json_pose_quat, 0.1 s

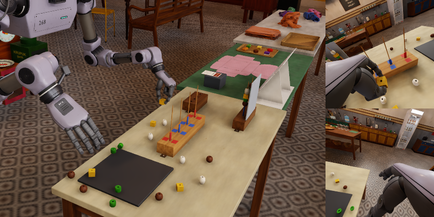R 549 -401 333, 4 37 -93, 97 -23 -6, 96, tips 15 -12 123, 26 105 124, 5 106 125, -16 106 122, -40 102 103. L 442 302 150, -1 -24 -97, -100 -5 3, 9, tips 14 -29 124, 22 -63 125, 5 -44 64, -12 -42 56, -27 -39 52. Base. Camera 1137 -1116 857, -40 81 -43, 88 46 6
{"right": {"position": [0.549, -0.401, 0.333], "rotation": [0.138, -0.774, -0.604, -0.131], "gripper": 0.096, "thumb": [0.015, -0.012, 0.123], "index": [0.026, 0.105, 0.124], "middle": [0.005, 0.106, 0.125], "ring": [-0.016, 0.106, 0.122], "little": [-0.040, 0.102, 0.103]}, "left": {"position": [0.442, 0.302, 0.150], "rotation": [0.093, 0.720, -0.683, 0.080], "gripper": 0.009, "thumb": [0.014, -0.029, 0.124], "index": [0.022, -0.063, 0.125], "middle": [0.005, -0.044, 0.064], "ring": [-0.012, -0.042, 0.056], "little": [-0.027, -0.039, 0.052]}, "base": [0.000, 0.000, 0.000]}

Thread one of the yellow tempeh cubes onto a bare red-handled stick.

{"right": {"position": [0.549, -0.401, 0.334]}, "left": {"position": [0.469, 0.337, 0.184], "rotation": [0.091, 0.738, -0.664, 0.082], "gripper": 0.000, "thumb": [0.016, -0.037, 0.123], "index": [0.021, -0.056, 0.123], "middle": [0.005, -0.045, 0.063], "little": [-0.027, -0.040, 0.051]}}
